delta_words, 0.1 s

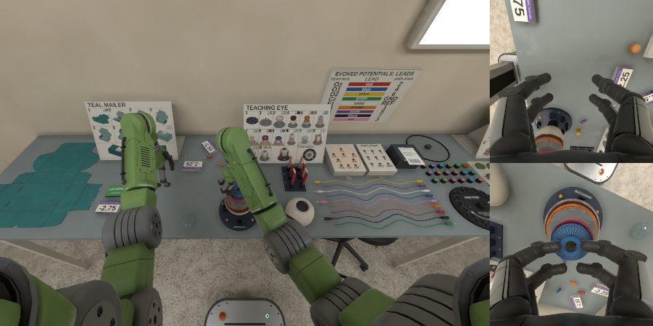R -29 632 403, 2 100 2, -92 3 -39, 25, tips 18 -21 130, 18 20 130, -18 15 128, -18 -15 128. L -316 623 452, 0 100 0, -5 0 100, 62, tips 18 39 146, 18 -39 146, -18 -38 146, -18 39 146. Base. Head 0 50. Camera 793, 0 77 64, 100 0 0

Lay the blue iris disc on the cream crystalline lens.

R down 6 tipaway 0 close 15t500504498i500494498m500500500r500500500 L right 0 tipaway 0 open 1i500500500m500500500 B500500500 E499500
